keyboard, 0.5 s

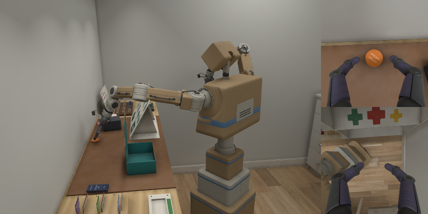R 313 504 1886, -26 97 0, 2 1 100, 50, tips 0 -34 146, 0 33 147. L -417 642 1478, -50 86 -5, -8 0 100, 73, tips 0 45 146, 0 -44 146. Base. Camera 693, -1 30 95, 100 3 0

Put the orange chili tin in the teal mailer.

L> a3 f25 s1
